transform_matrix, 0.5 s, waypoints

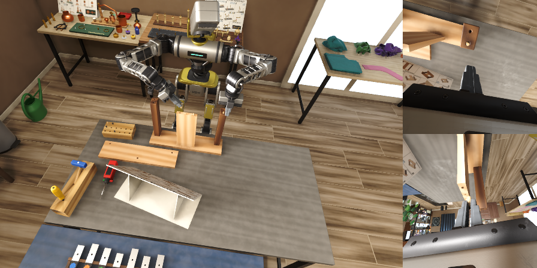R 497 -25 1108, 1 67 -74, -99 -9 -9, 6. L 507 224 1108, 0 0 -100, -3 100 0, 0. Base. Camera 1321 154 1921, -63 -4 -78, -15 99 8
right matrix: 0.126 -0.992 0.013 0.497 -0.738 -0.085 0.670 -0.025 -0.663 -0.094 -0.742 1.108; gripper: 0.006
left matrix: -0.999 -0.032 0.002 0.507 -0.032 0.999 0.000 0.224 -0.002 0.000 -1.000 1.108; gripper: 0.000
base: 0.000 0.000 0.000

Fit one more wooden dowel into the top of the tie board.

right matrix: 0.024 -0.999 -0.023 0.512 -0.710 -0.033 0.704 -0.031 -0.704 0.000 -0.710 1.094; gripper: 0.000
left matrix: -0.999 -0.032 0.002 0.507 -0.032 0.999 0.000 0.224 -0.002 0.000 -1.000 1.109
